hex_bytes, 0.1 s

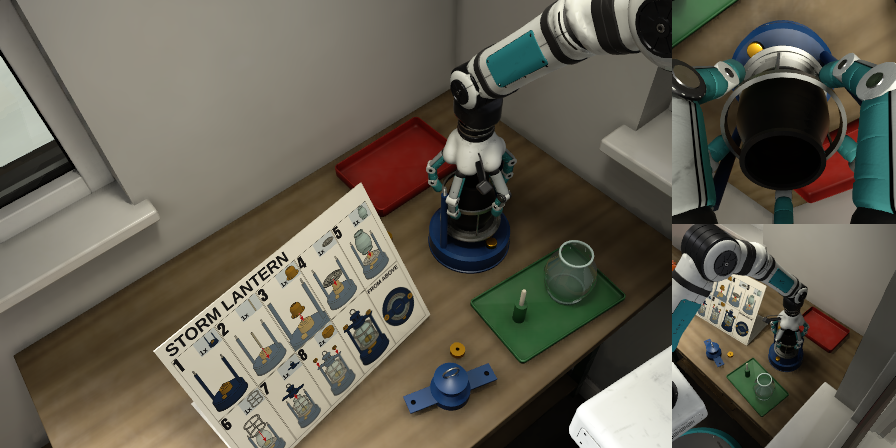R 141 910 770, 0 100 0, -61 0 80, 104, tips 0 -62 147, 56 -19 147, 35 47 147, -35 48 147, -57 -19 147. Base. Camera 1065, -9 78 61, 99 12 0

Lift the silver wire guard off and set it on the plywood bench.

800800800800800800751800800800800800800800800800800800800800800800800800800
